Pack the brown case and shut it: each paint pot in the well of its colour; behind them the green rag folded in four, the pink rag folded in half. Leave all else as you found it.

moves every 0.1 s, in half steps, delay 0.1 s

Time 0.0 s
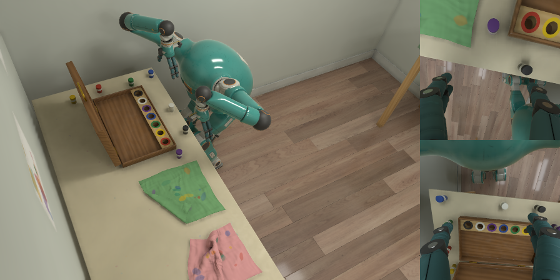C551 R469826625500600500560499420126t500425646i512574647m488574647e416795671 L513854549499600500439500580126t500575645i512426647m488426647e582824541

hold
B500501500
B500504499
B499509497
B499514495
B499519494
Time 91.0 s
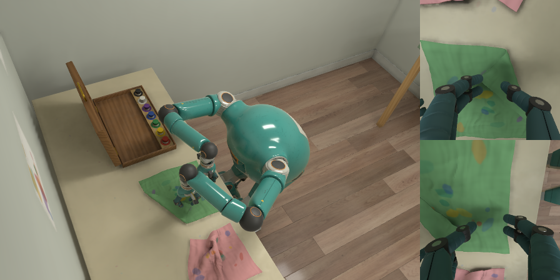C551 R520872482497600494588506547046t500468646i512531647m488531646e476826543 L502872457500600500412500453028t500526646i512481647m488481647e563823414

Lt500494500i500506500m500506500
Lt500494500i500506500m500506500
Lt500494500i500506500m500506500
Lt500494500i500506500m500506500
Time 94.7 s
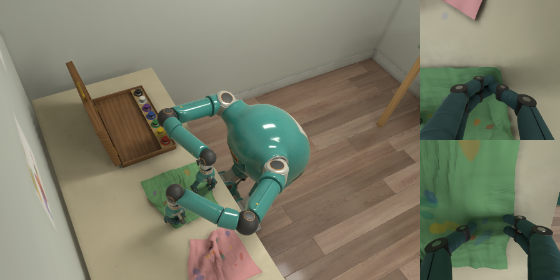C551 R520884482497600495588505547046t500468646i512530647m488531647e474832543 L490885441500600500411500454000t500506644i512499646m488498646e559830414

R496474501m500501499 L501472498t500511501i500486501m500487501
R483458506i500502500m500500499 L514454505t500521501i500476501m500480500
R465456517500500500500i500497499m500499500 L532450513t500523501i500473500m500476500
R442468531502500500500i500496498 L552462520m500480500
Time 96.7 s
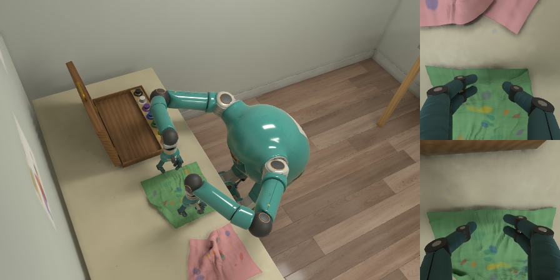C551 R480876503500600500588500547046t500468646i512531647m488531647e463832574 L508877448500600500412500453041t500529645i512471646m488471647e571825410

R501540496 L497542503t500499500i500501500m500501500
R501534498 L499534502t500496499i500503499m500503499
R502522500 L500522500t500501501i500500501m500500501
R500510500 L500510500
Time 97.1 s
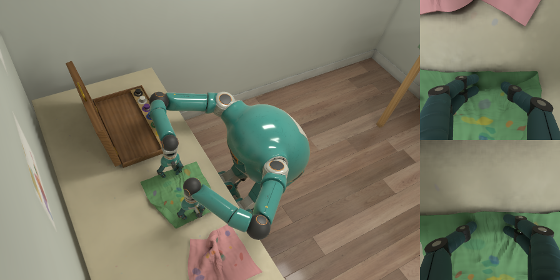C551 R480884502500600500588500547046t500468646i512531646m488531647e462837574 L507885448500600500411500454037t500527645i512473646m488473646e570828409

R500506500 Li500499501
Lt500502500m500499500
Lt500502500i500498500m500498500
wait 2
Ri500501501 Lt500502501
Rt500504500i500497501m500496501 L500506500t500498501i500503501m500503501
Rt500505500i500496500m500495500 Lt500496500i500504500m500504500
Rt500505500i500495500 Lt500495500i500504500m500505500
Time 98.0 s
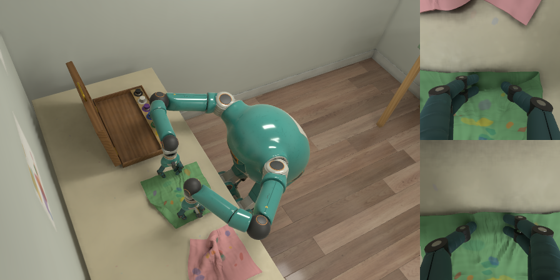C551 R481884502500600500588500547043t500469646i512530647m488529647e462838574 L507885448500600500411500453037t500528646i512474647m488474647e570829409

Rt500505500i500495500m500495500 Lt500495500i500505500m500505500
Rt500505500i500495500m500495500 Lt500495500m500505500
Rt500505500i500495500m500495500 Lt500495500i500504500m500505500
Rt500505500i500496500m500495500 Lt500495500i500505500m500505500
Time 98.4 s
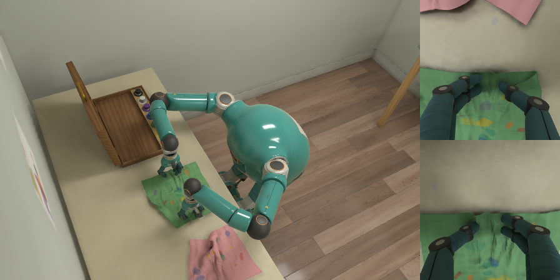C551 R481884502500600500588500547034t500474646i512525646m488525646e462838574 L507885448500600500411500453028t500523645i512478646m488478647e570829409

Rt500505500i500496500m500495500 Lt500495500m500505500
Rt500505500i500496500m500496500 Lt500496500i500504500m500505500
Rt500505500i500496500m500496500 Lt500496500i500504500m500505500
Rt500505500i500496500m500496500 Lt500496500i500504500m500505500
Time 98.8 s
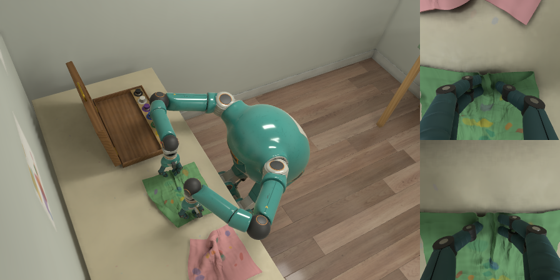C551 R481884502499600500588501547023t500480645i512520646m488520646e462838574 L507885448500600500411499453017t500517645i512482646m488484646e570829409

Rt500505500i500496500m500496500 Lt500496500i500504500m500505500
Rt500505500m500496500 Lt500496500i500504500m500505500
Rt500504500i500496500m500496500 Lt500496500i500504500m500504500
Rt500504500m500496500 Lt500496500i500504500m500504500
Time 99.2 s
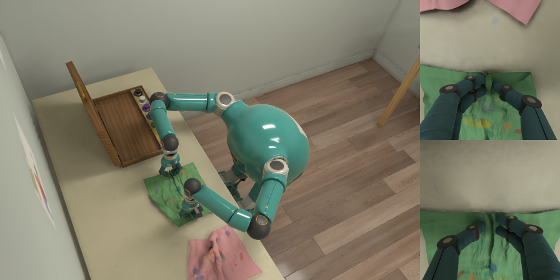C551 R481884502499600500588501547014t500485645i512516646m488516646e462838574 L507885449500600500411499453008t500513645i512487646m488489646e570829409

Rt500504500i500496500m500496500 Lt500496500i500504500m500505500
Rt500504500m500496500 Lt500496500i500504500
Rt500504501i500497501m500496501 Lt500496500i500504500m500505500
Rt500504501i500497501m500496501 Lt500496500i500504500m500505500
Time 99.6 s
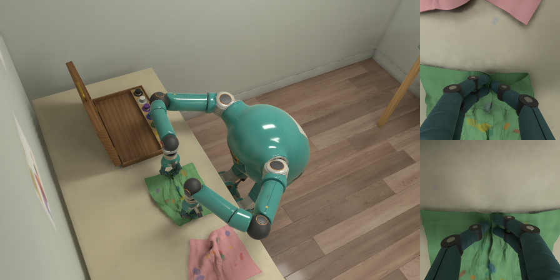C551 R481884502499600500588501547004t500491645i512512646m488511646e462838574 L507885449500600500411500454000t500509645i512492646m488493647e570829409

Rt500504500i500496500m500496500 Lt500500501i500505500m500501500
Rt500506500i500495500m500494500 Lt500500499i500505500
Rt500501500i500494500m500494500 Lt500500499i500506499
Rm500493499 Lt500498499i500502499m500502499
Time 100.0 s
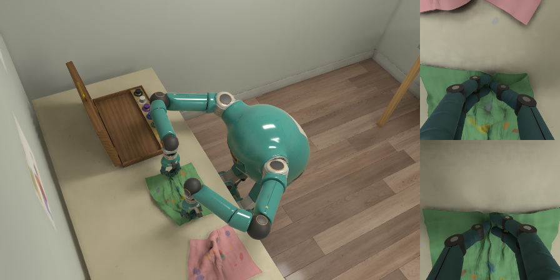C551 R481884502499600499588501547000t500493647i512510647m488508648e462837574 L507885449500600500411500453000t500509646i512494647m488493647e570829409

Ri500492499m500497499 Lt500494498i500503498m500505498
Rt500505498i500496498m500496498 Lt500492498i500504498m500506498
Rt500509496i500495497m500494497
Ri500494497m500493497
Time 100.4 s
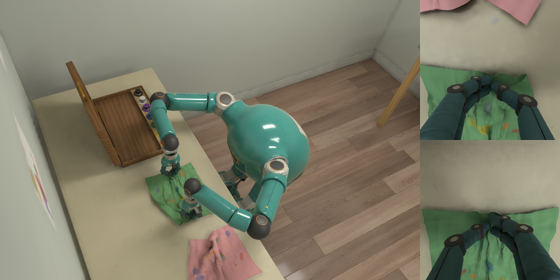C551 R481884502499600500588501547000t500491647i512507648m488506648e462837574 L507885449500600500411500453000t500509646i512495647m488493647e570829409

Lt500494497
Rt500508497i500494498
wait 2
R500492500 L500492498
R500478500 L500478498
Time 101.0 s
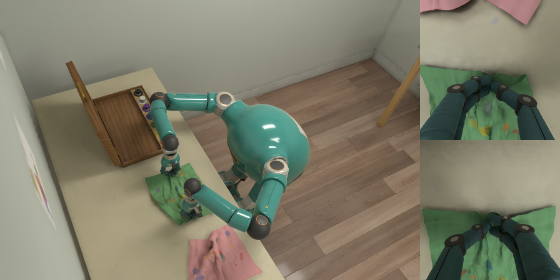C551 R481884502499600500588501547000t500493646i512508647m488506647e462837574 L507885449500600500411500454000t500508646i512495647m488493647e570829409

R500468500 L500468500
R500468500e504476499 L502466500
R498480500 L500478500
hold
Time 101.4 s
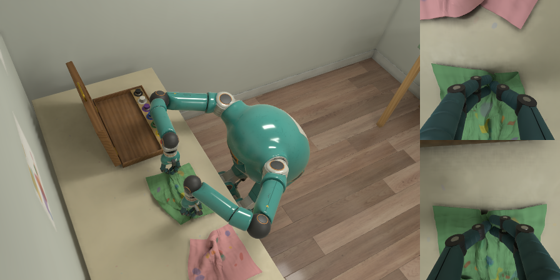C551 R481878502500600500588500547000t500493646i512507647m488506647e463834573 L507879448500600500412500453000t500508645i512495647m488495647e570827410

R500500500
hold
hold
R498480500 L502482500e501486504
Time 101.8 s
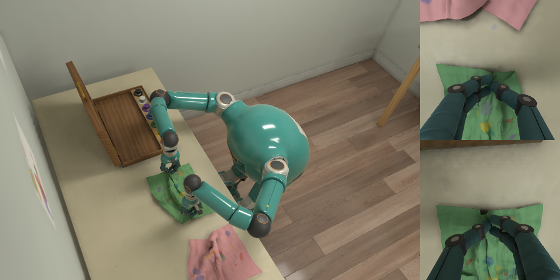C551 R481877502500600500588500547000t500493646i512507647m488506647e463833574 L507878448500600500412500453000t500508645i512495647m488495647e570826410

R496460501 L501460498e505476505
R497440503 L503436497
R492428502e513446503 L501424496
R481420499499500504500e517436504 L488418493499500504500
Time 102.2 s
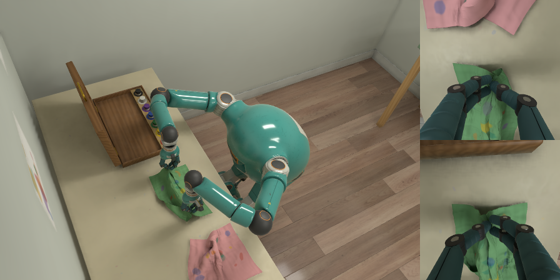C551 R480868502500600500588500547000t500493646i512507647m488506647e464829573 L507868448500600500412500453000t500508645i512495647m488495647e571822411

R466422496496500507500e520436505 L475422490496500507500
R448434490493500512500e516452506 L455434486493500512500
R435442485490500517500e513466501 L440444484490498517500
R429452481490500519500 L432452482490498517500
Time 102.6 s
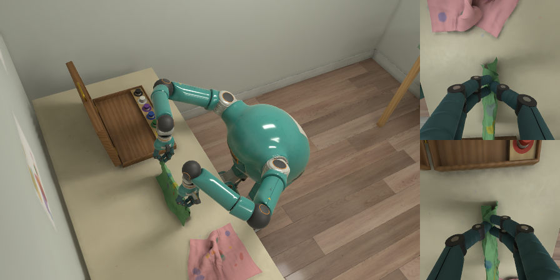C551 R471852501493600496588508547000t500493646i512507647m488506647e468816575 L500852445492600496412492453000t500508645i512495647m488495647e568816414

R427456481490498519500 L430456483490498519500
R427460481490498519500 L430458483488500519500
R434464482489500521500 L436464483488500519500
R449484486489500521500 L451484487489500521500
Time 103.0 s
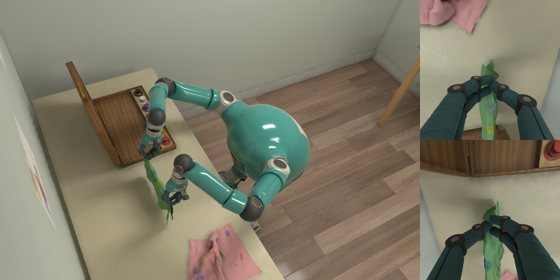C551 R455842497479597489585524546000t500493646i512507647m488506647e469813573 L484842441479597489414476454000t500508645i512495647m488495647e561813420

R469506491489500521500 L469508491489500521500
R492528500488500519500 L491530498488498519500
R512542507490500519500e491510539 L512542505488498519500
R529548516491500515500 L528546514492500516500
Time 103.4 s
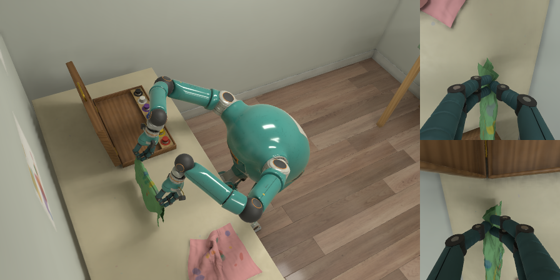C551 R450846496463591480580542543000t500493646i512507647m488506647e468815579 L480846440463591479420458456000t500508645i512495647m488495647e563815417

R540546521494498510500 L538546519494500510500
R543546524497500505500 L541546525497500505500
R544548526499500502500 L544548526499500504500e531508484
R548552527 L548550525
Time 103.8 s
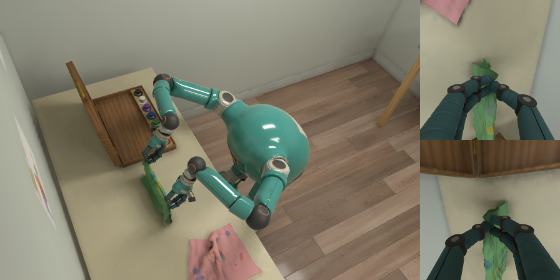C551 R459856501458588477577548542000t500493646i512507647m488506647e466818586 L488857445458588477423452458000t500508645i512495647m488495647e570818413

R550552529500500500500 L549552525500500500500
R548552527 L549554525
R548554527 L548554527
R548552527 L548552525
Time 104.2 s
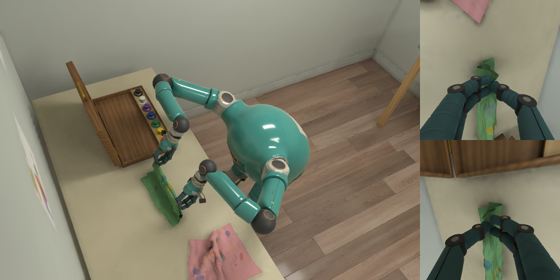C551 R470868506457588477577548542000t500493646i512507647m488506647e465822588 L499868451458588477423452458000t500508645i512495647m488495647e574821410

R546548528e497508505 L545548524
R539542523 L538542521
R532536519 L531536517
R526530514500500498500 L526530514
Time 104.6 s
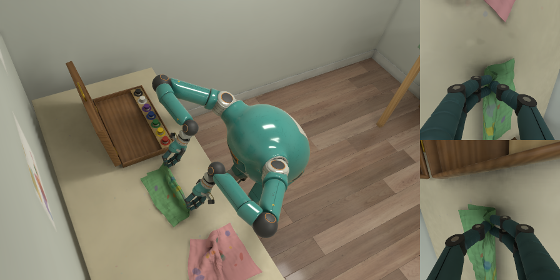C551 R478876511457588477577548542000t500493646i512507647m488506647e465823589 L507877455458588477423452458000t500508645i512495647m488495647e576823409

R521524511 L524524513e502500500
R515514509 L514514507
hold
hold
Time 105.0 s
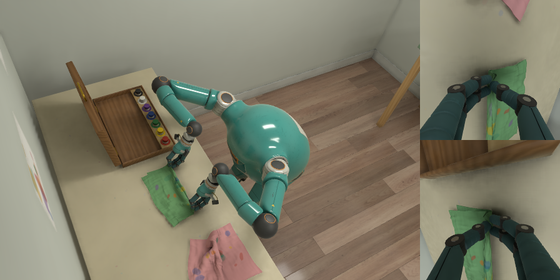C551 R482880513458588477577548542000t500493646i512507647m488506647e464825588 L511881457458588477423452458000t500508645i512495647m488495647e576824409

hold
Rt500505497i500497498m500496498 Lt500496498i500502498m500503498
Rt500498499i500503499m500503499 Lt500502499i500496499m500496499
Rt500490500i500510500m500511500 Lt500510500i500488500m500489500
Rt500487500i500512500m500513500 Lt500512501i500487501m500487501
Lt500510501
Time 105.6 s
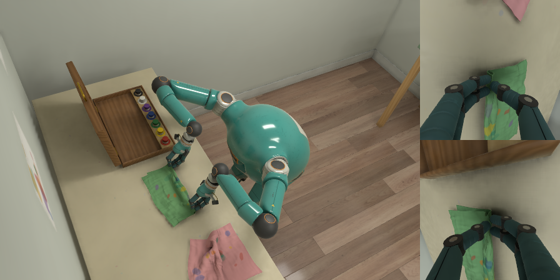C551 R481880513458588477577548542001t500491645i512510646m488508646e464825588 L511881457458588477423452458002t500511645i512491646m488491646e576824409

Ri500505500 Lm500494500
hold
hold
R502492501 L502492501
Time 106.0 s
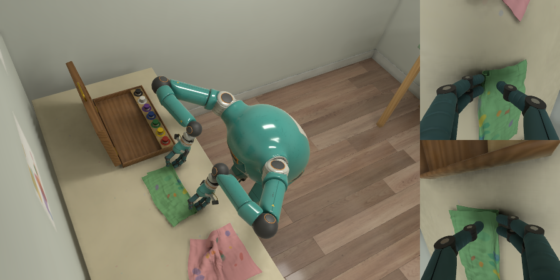C551 R481880513458588477577548542022t500480646i512519646m488519647e464825588 L511881457458588477423452458022t500520646i512482647m488481647e576824409

R507476504 L507476504
R510456506 L510460506
R510442506 L512448507
R507434502t500492500i500508500m500508500 L509438504
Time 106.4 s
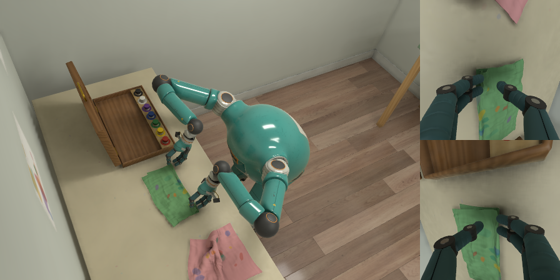C551 R483875514458588477577548542022t500480646i512519646m488519647e465822589 L512876458458588477423452458022t500520646i512481647m488481647e577822409

R504432499500504500500t500486500i500514500m500514500 L506430499500500498500
R502444493500508498500e513468493 L505438486502500493500t500508500i500492500m500492500
R501468487499514494500e509478485 L508458473507500488500t500512500i500488500m500488500
R500488482498522492500 L510478458512500481500
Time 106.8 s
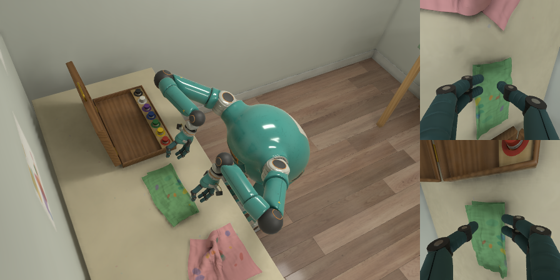C551 R484861514458588478579548540044t500469646i512530647m488530647e468815589 L514862458460589478422454458025t500522646i512480647m488479647e580817410

R498498476498528490500 L513490445515500476500m500494500e535504493
R499502471497532488500 L515494436516500471500
R501504471497536488500 L516494432517500469500
R499504471497536488500 L517496434517500471500
